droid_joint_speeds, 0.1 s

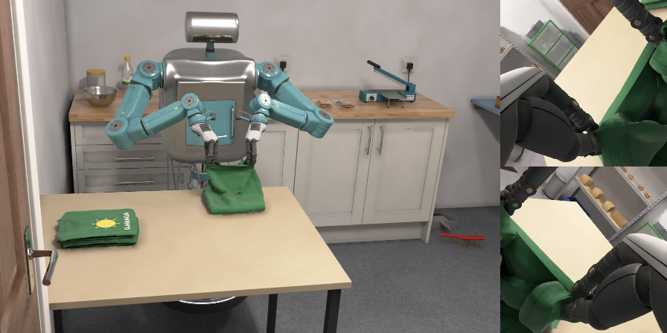R joints 59 27 -61 129 23 -95 57, 463 -46 149, 16 5 -99, 94 30 17, 0, tips 14 37 125, 22 49 125, 3 45 125. L joints 60 39 -60 133 29 -88 56, 464 97 148, 16 -5 -99, -93 32 -17, 0, tips 15 -37 125, 21 -50 126, 3 -46 125. Torso joints 275. Base. Camera 2370 -354 856, -91 22 -35, 21 98 5

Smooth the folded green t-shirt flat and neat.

[0.24, -0.04, 0.19, -0.24, 0.14, 0.14, -0.18, 1.00, 0.000, 0.000, 0.000, 0.000, 0.000, 0.000, 0.000, 0.000, 0.000, 0.27, -0.08, 0.15, -0.29, 0.18, 0.10, -0.19, 1.00, 0.000, 0.000, 0.000, 0.000, 0.000, 0.000, 0.000, 0.000, 0.000, 0.006, 0.000, 0.000, 0.00]
